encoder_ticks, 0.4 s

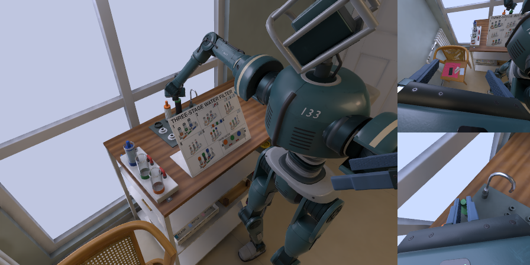R joints 29 100 -80 83 -128 63 132, 136 -786 157, -37 -68 -64, -88 48 -1, 14. L joints 90 101 -36 130 -36 77 -40, 261 248 564, 42 -68 -60, -90 -22 -38, 110. Torso joints 499. Base. Camera 602 356 882, -36 -68 -64, -87 50 -4
2378,3190,1135,2993,592,2769,3549,14,3076,3202,1640,3524,1638,2922,1589,110,499,0,0,2048

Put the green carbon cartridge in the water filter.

2392,3271,1175,3079,609,2808,3512,6,3076,3203,1639,3524,1639,2921,1587,110,499,0,0,2048
